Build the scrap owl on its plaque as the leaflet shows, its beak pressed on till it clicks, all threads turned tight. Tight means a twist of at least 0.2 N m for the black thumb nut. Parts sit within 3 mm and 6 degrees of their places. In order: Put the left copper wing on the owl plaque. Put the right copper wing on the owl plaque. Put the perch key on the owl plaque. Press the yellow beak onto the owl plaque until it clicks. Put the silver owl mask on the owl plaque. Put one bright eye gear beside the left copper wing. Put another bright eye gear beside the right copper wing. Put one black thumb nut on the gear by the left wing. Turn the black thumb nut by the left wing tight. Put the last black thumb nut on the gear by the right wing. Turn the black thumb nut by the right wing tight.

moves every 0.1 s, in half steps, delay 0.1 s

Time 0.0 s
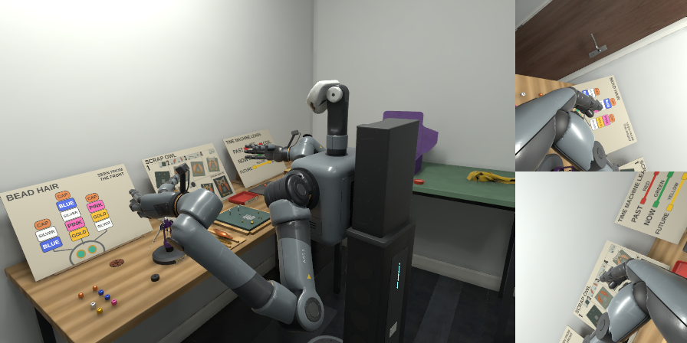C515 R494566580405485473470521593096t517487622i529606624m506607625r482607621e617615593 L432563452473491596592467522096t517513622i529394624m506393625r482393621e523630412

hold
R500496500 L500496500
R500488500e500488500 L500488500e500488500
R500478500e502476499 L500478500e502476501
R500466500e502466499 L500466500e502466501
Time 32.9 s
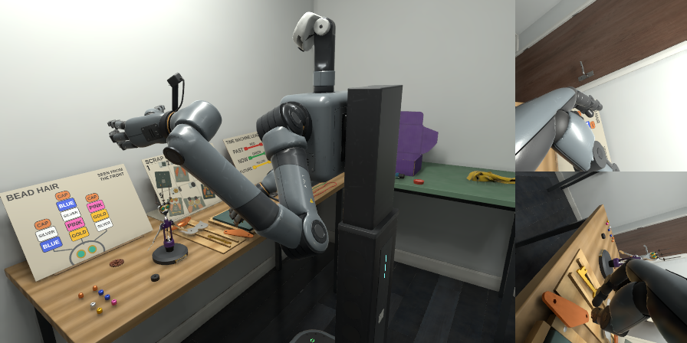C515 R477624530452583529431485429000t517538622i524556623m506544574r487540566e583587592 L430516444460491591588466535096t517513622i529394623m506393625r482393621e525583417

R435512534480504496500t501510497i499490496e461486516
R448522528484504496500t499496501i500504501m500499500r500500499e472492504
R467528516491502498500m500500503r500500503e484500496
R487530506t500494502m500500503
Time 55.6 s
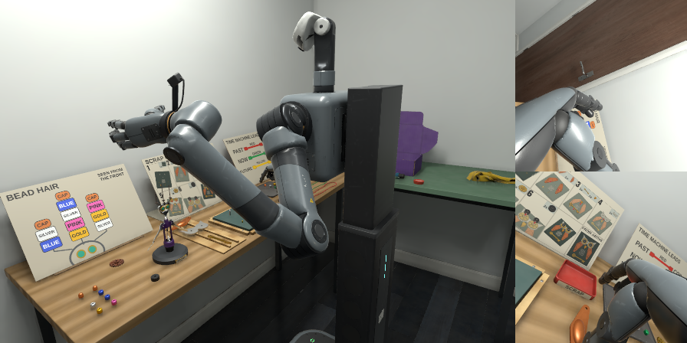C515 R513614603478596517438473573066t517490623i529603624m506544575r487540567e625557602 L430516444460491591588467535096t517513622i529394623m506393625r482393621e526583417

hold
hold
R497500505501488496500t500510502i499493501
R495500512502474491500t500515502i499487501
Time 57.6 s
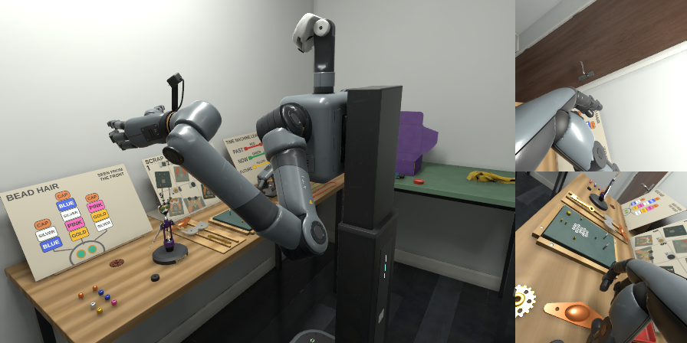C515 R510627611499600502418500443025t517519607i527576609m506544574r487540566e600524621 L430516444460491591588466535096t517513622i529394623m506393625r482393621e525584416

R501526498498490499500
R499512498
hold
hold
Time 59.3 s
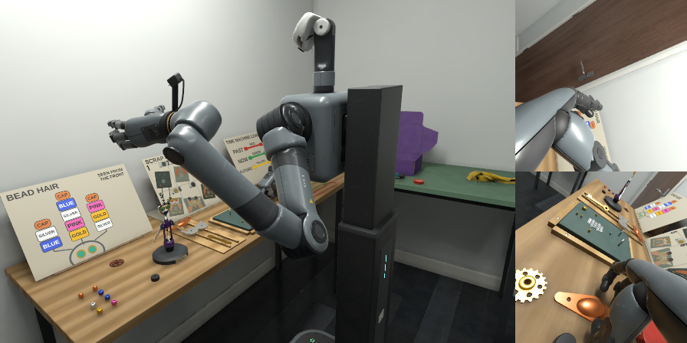C515 R510637610501600500422500437025t517518608i527575609m506544575r487540567e595532622 L430516444460491591588467535096t517513622i529394623m506393625r482393621e525584416

R500510500
R500510500
R500508500
R500506500
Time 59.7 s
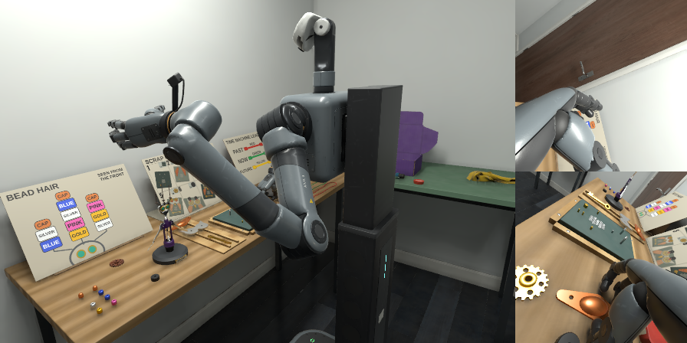C515 R510639610501600500422500437025t517518608i527575609m506544575r487540567e594534622 L430516444460491591588467535096t517513622i529394624m506393625r482393621e525584416

R500504500
R500504500
R500506500
R500500500
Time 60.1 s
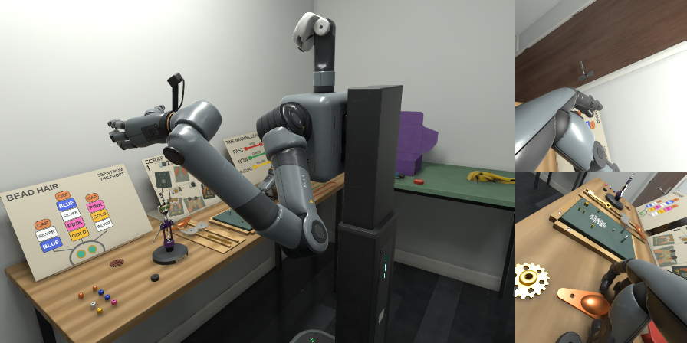C515 R510640610501600500422500437025t517518608i527575609m506544575r487540567e594535622 L430516444460491591588467535096t517513622i529394624m506393625r482393621e525584417

hold
hold
hold
hold
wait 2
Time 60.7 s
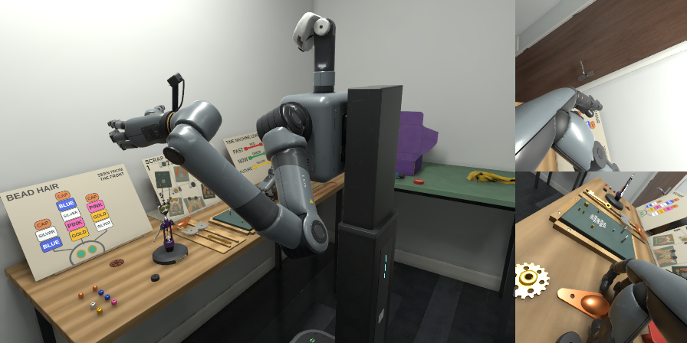C515 R510640610501600500422500437025t517518608i527575609m506544575r487540567e594535622 L430516444460491591588467535096t517513622i529394624m506393625r482393621e525584417

Rt500503500i500497500
Rt500508500i499492500
Rt500506500i500499500
Rt500503499i500497499m500500499r500500499
Rt500502499m500500497r500500497
Ri500497499
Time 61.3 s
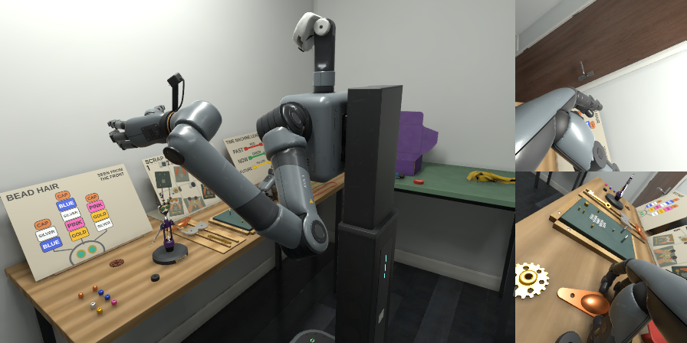C515 R510640610501600500422500437018t517523608i526572609m506544575r487540566e594534622 L430516444460491591588467535096t517513622i529394623m506393625r482393621e525584417

Rt500502499m500500497r500500497
Rt501503499i500497499m500500497r500501498
hold
hold
R500498500t501504499i500496499r500500499
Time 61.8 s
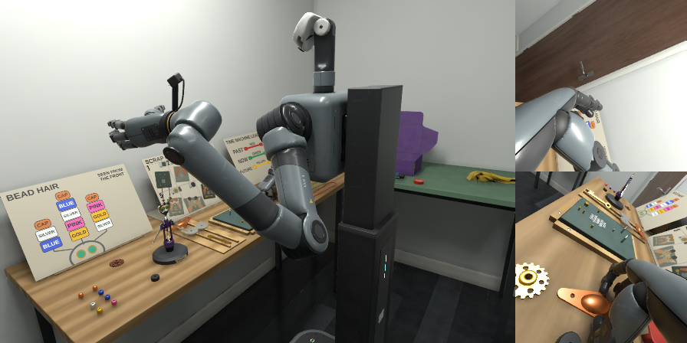C515 R510640610501600500422500437018t517523607i526571608m506544570r487541562e594535622 L430516444460491591588467535096t517513622i529394623m506393625r482393621e525584417

R500494500t500505499m500500499
R500490500i499495499m500500498r500500498
R500486500t501506499i500494499
R501484502
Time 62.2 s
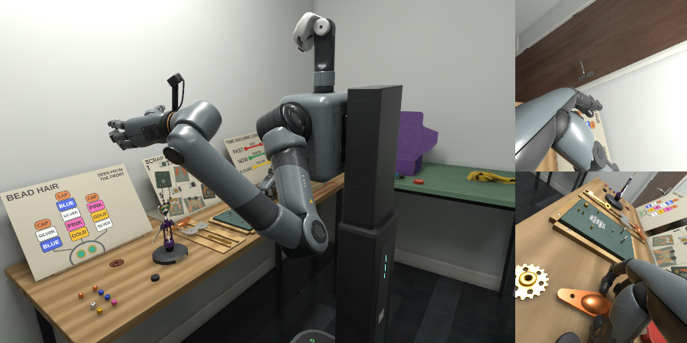C515 R510639610501600500422500437017t517523607i526571608m506544569r487541561e594534622 L430516444460491591588467535096t517513622i529394624m506393625r482393621e525584417

R501486502t502508498i500493498m500501498r500501498
R500492500t501509498i499492497
hold
Rt502510497i499490496m500500498r500501498
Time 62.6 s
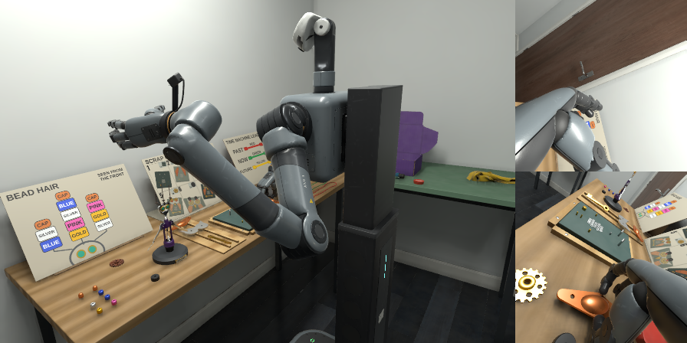C515 R510637611501600500422500437017t517523608i526570609m506545567r487542559e595532622 L430516444460491591588467535096t517513622i529394623m506393625r482393621e525584417

hold
R499498498
R499488496500502500500
R496476493501504502500
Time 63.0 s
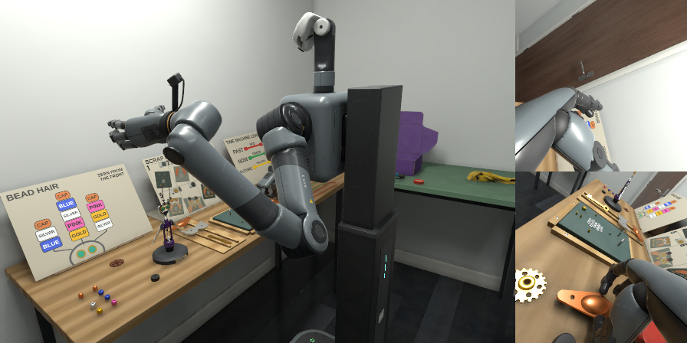C515 R510636610501600500422500437017t516524608i526570609m506545565r486543557e595532622 L430516444460491591588467535096t517513622i529394624m506393625r482393621e525584417

R490460486501506502500m500500499r500500499
R482450474500506500500
R470454455500508500500
R458464437501510502500
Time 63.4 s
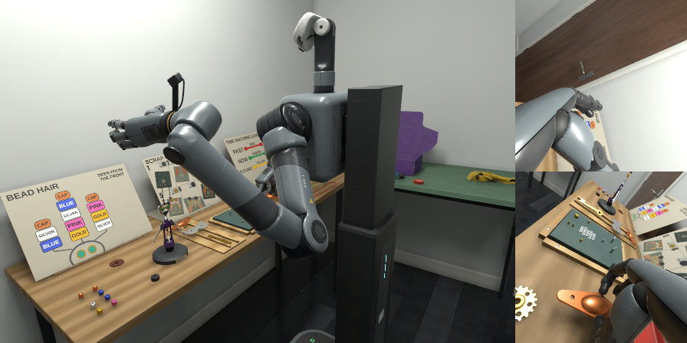C515 R508628607500600500420500440017t516524608i526570609m506545564r486543557e597528622 L430516444460491591588467535096t517513622i529394623m506393625r482393621e525584417

R449478430501512502500
R448490424501512502500
R449498421501512502500
R447502422501512504500
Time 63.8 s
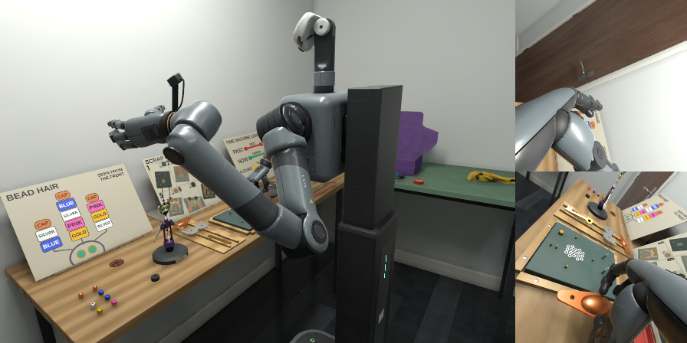C515 R498623592500600501415500447017t516524608i526570609m506545564r486543556e592530623 L430516444460491591588466535096t517513622i529394624m506393625r482393621e525584417

R448504424501510504500
R448502426501510502500
R448502426501512502500
R450504425501510502500e450562480
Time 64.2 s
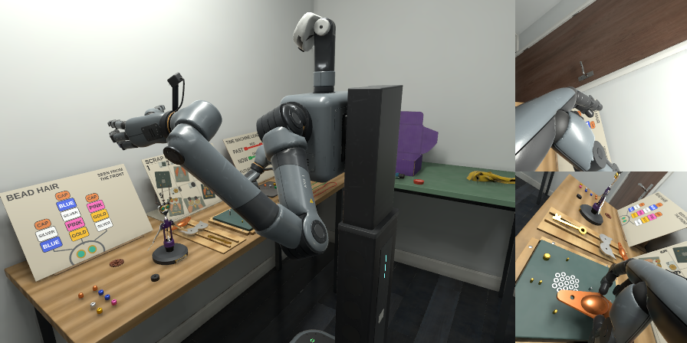C515 R486623575498600501411499454017t516524608i526570609m506545564r486543556e584544622 L430516444460491591588467535096t517513622i529394623m506393625r482393621e525584416

R457504434501506502500e450548480
R465504448
R474502462
R484500474
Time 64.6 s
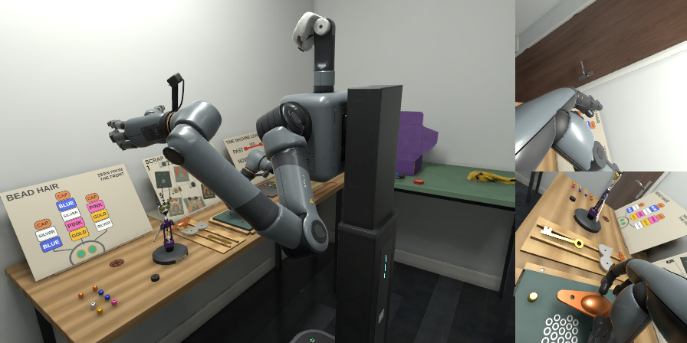C515 R476624561498600502409499458017t516524608i526570609m506545564r486543556e573555618 L430517444460491591588466535096t517513622i529394624m506393625r482393621e525584417

R492500488
hold
R500500500
hold
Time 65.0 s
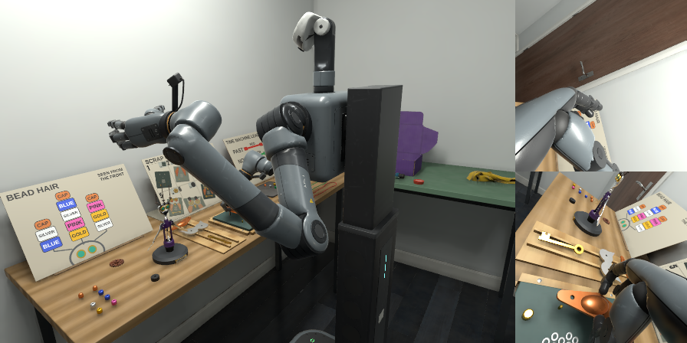C515 R474624557498600502409498458017t516524608i526570609m506545564r486543556e570557616 L430516444460491591588467535096t517513622i529394624m506393625r482393621e525584417

hold
R502506499
R504512499501500502500
R504512499
R502510499
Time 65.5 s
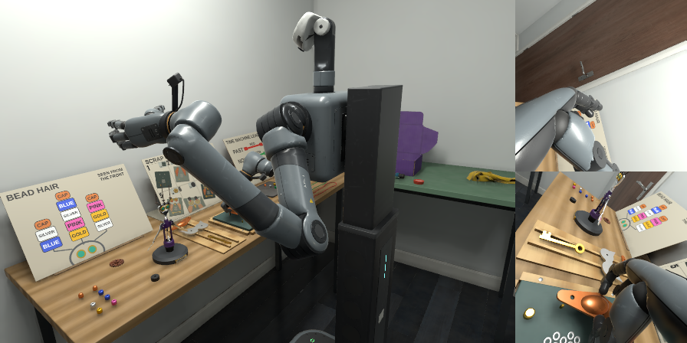C515 R474626557497600502409498458017t516524608i526570609m506545564r486543556e570558616 L430516444460491591588466535096t517513622i529394624m506393625r482393621e525584417

hold
hold
hold
R498500501t504510496
R498500501499498498500
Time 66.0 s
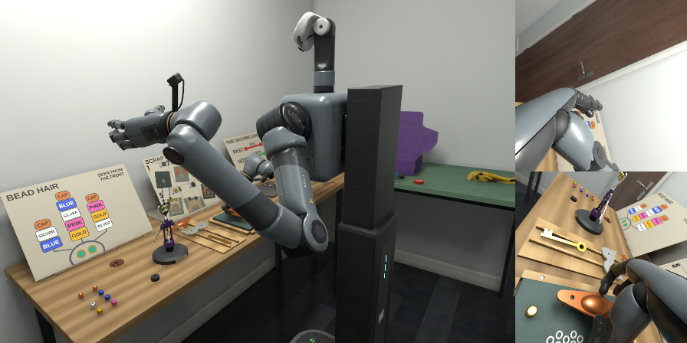C515 R474627557497600502409498458017t516524608i526570609m506545564r486543556e571559615 L430516444460491591588466535096t517513622i529394624m506393625r482393621e525584417

R498502501
R500504500
R500506500
R500508500
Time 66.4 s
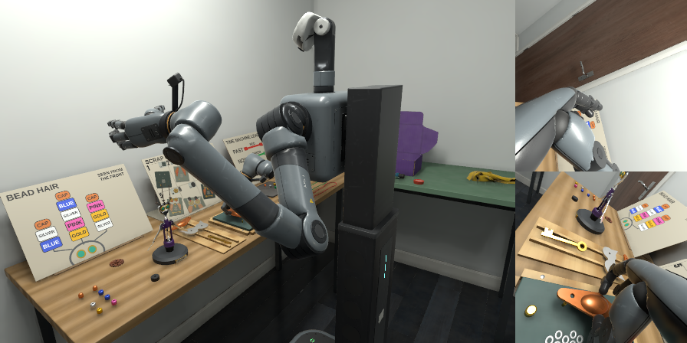C515 R474628557498600502410499457017t517523608i526570609m506545564r486543556e570559615 L430516444460491591588466535096t517513622i529394623m506393625r482393621e525584417

R500508500
R500510500
R500510500
R502510501
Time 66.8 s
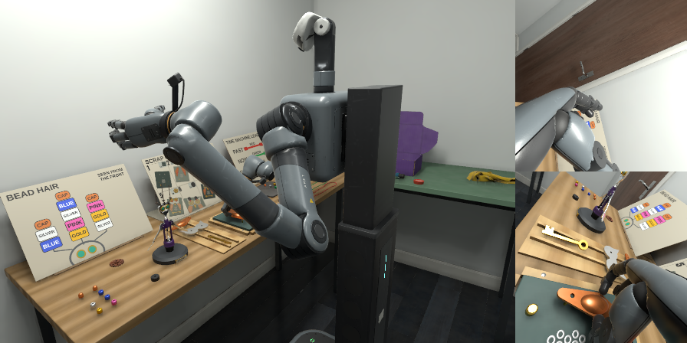C515 R474630557498600501410498457017t517523608i526570609m506545564r486543556e570560615 L430516444460491591588467535096t517513622i529394624m506393625r482393621e525584417

R502510501
R500510500
R499508498
R499508498
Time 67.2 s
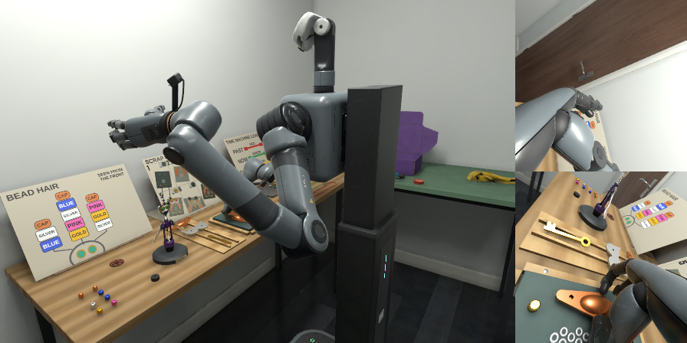C515 R474632558498600502410499457017t517523608i526570609m506545564r486543556e570561614 L430516444460491591588467535096t517513622i529394624m506393625r482393621e525584417

R500510500
R500510500
R500506500
hold
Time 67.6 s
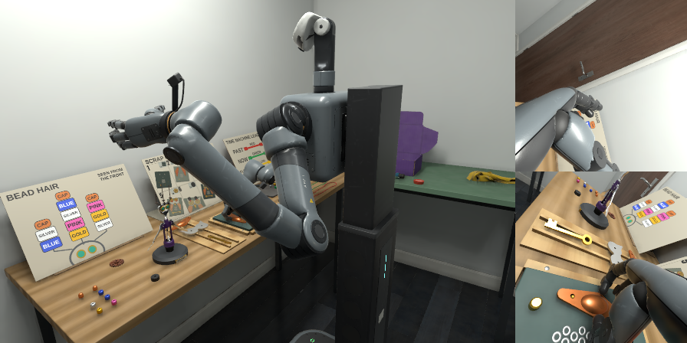C515 R474634557498600501410498457017t517523608i526570609m506545564r486543556e570562613 L430516444460491591588467535096t517513622i529394623m506393625r482393621e525584417

R502502499
hold
hold
R500500500
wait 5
Rt501505498i499495498
Rt500501500i500499500
Rt500499500i500501500
Rt500498500i500502500
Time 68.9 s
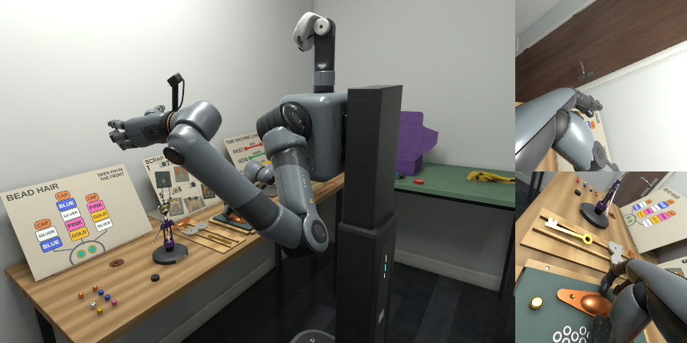C515 R474634557498600501410498457018t517523608i526570609m506545564r486543556e570562613 L430516444460491591588467535096t517513622i529394624m506393625r482393621e525584417

Rt500497500i500503500
Rt500494500i500506500m500499503r500499503
Rt500494500m500500506r500499505
Rm500500506r500499505
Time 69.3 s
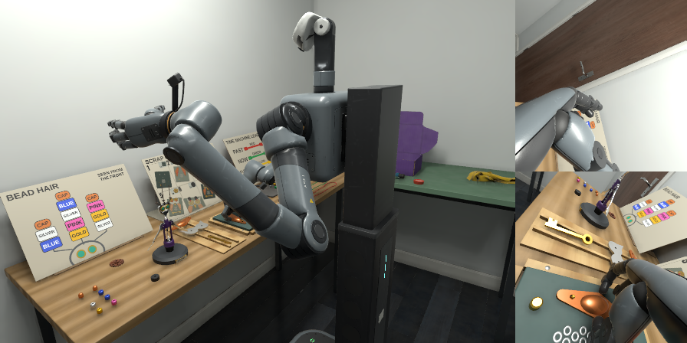C515 R474634557498600501410498457022t517520608i526573609m506544564r486543557e570562613 L430516444460491591588467535096t517513622i529394623m506393625r482393621e525584417

Rm500500506r500499505
Rm500500505r500499505
Rm500500504r500499505
Rm500500503
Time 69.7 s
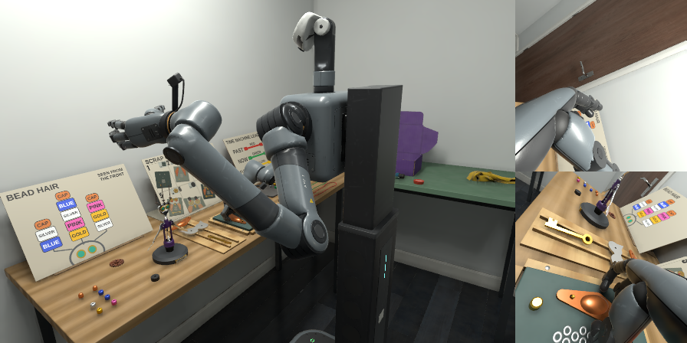C515 R474634557498600501410498457028t517516608i527577609m506544572r487541563e570562613 L430516444460491591588467535096t517513622i529394624m506393625r482393621e525584417

hold
hold
R500478500
R501454502501502502500
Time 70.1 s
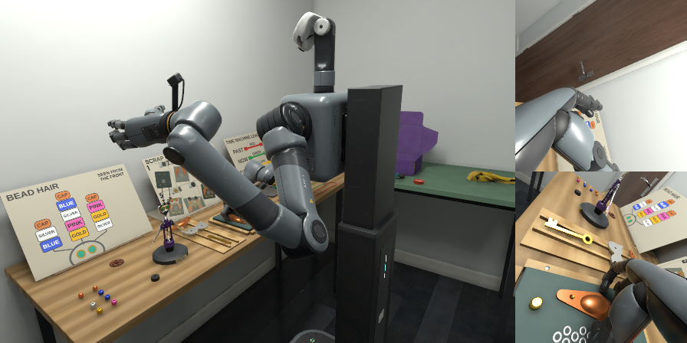C515 R474634557498600501410499457028t517516608i527577609m506544575r487541567e570562613 L430516444460491591588467535096t517513622i529394624m506393625r482393621e525584417

R503432511505506515500
R506420527509510529500
R510428555509514535500
R510444581508516539500
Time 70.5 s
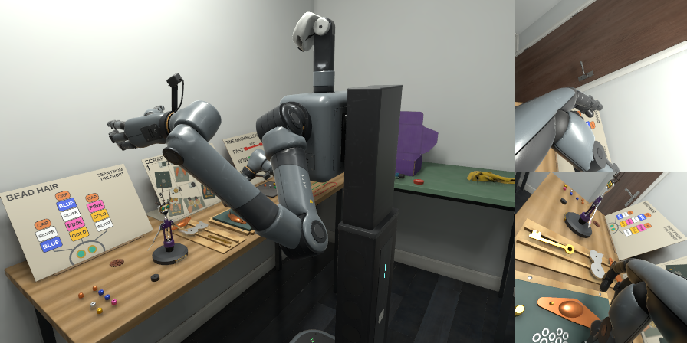C515 R474618562483598506408487462028t517516608i527577609m506544575r487541567e577560616 L430517444460491591588466535096t517513622i529394623m506393625r482393621e525584417

R510466589507514538500
R510484583505510532500
R508494567504506520500
R505496551502504508500
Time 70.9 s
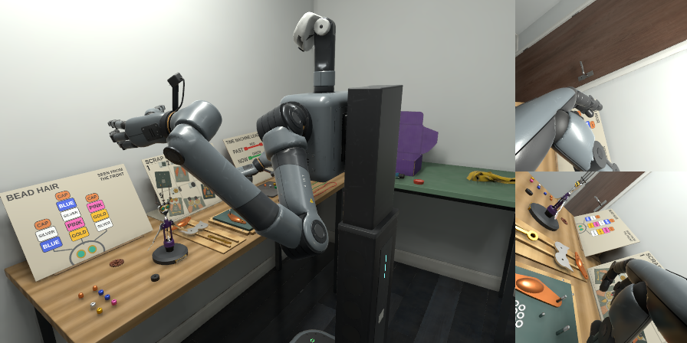C515 R476611580460591513411466470028t517516608i527577609m506544575r487541567e597561613 L430516444461491591588467535096t517513622i529394623m506393625r482393621e525584417

R500498529
hold
hold
hold
B501500500
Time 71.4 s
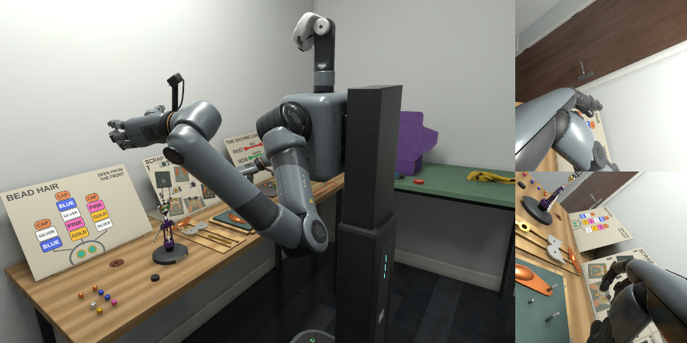C515 R476611585459590514411464471028t517516608i527577609m506544575r487541567e600560613 L430516444460491591588467535096t517513622i529394623m506393625r482393621e525584417

B509500502
B520500505
R495504504500500500500 B526500507
B521500506
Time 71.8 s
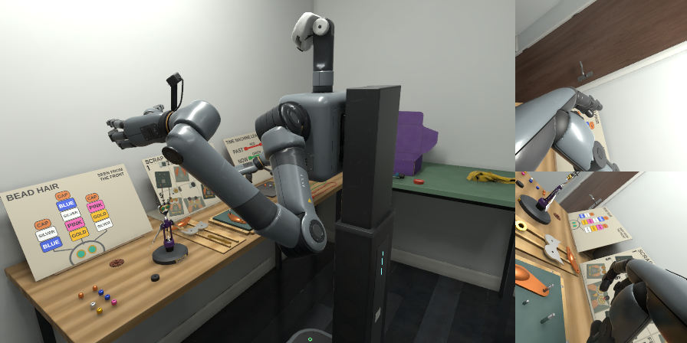C515 R473610587458590514412464470028t517516608i527577609m506544575r487541567e596560616 L429516445460491591588467535096t517513622i529394623m506393625r482393621e523584419

hold
hold
hold
hold
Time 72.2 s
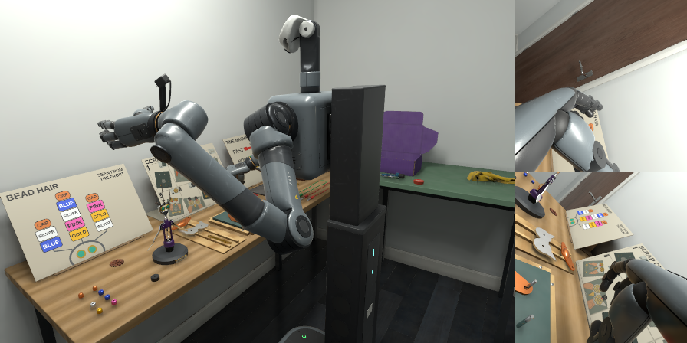C515 R466611590459590513412464469028t517516608i527577609m506544575r487541567e591560620 L423517448459491591587466536096t517513622i529394623m506393625r482393621e519584422

hold
hold
hold
hold
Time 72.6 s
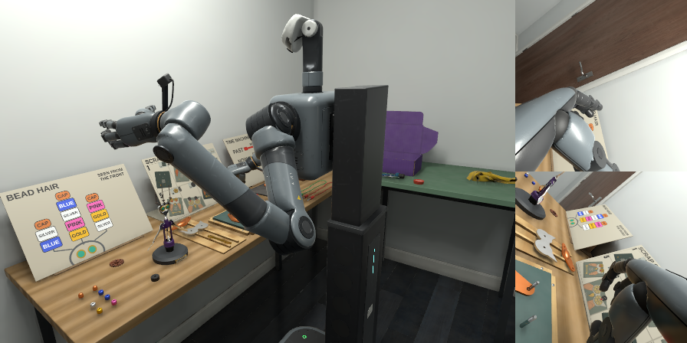C515 R467611590459590514412464469028t517516608i527577609m506544575r487541567e591560620 L423517448459491591587466536096t517513622i529394624m506393625r482393621e519584422

hold
hold
R477504499492506502500
R454504493485514505500
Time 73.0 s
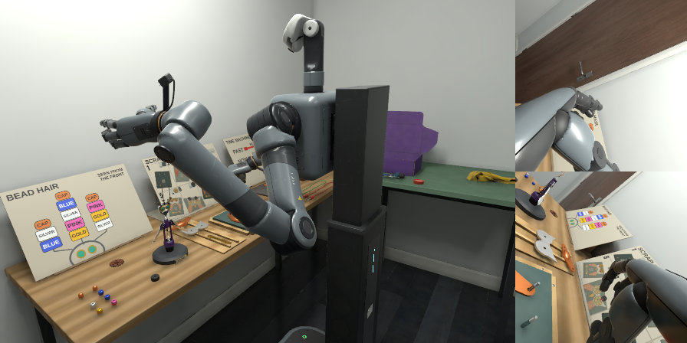C515 R467611590458590514412464469028t517516608i527577609m506544575r487541567e591560619 L424516447459491591587467536096t517513622i529394623m506393625r482393621e519584422

R431506487480520508500
R413508482478526511500
R403510475478532511500
R396510467481536506500
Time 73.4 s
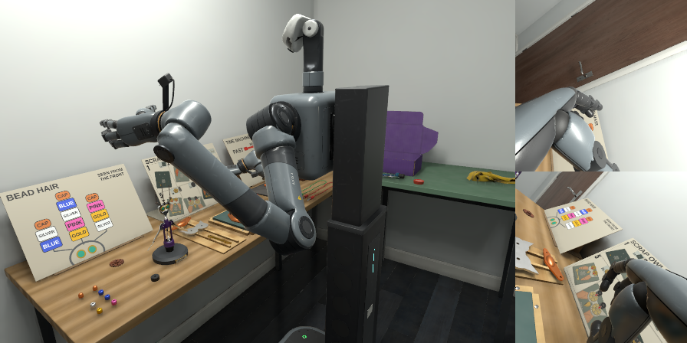C515 R453612587455589507411456488028t517516608i527577609m506544575r487541567e581574612 L424516448459491591587467536096t517513622i529394623m506393625r482393621e519584422

R400506451482536503500e405570406
R410504431482538503500e407556394
R430504413483538499500e415540392
R448502403483536493500e412512418
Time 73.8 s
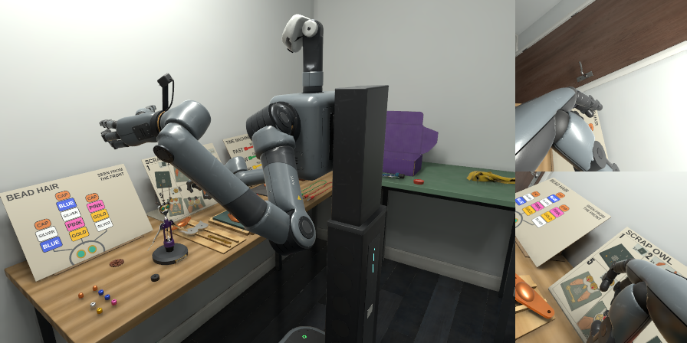C515 R431614577454589505413454519028t517516608i527577609m506544575r487541567e561589592 L424516448459491591587466536096t517513622i529394624m506393625r482393621e519584422

R458510410485536471500e394478453
R465522425487532452500e377452466
R475532451490526447500e392450460
R486538473492520452500e418454462
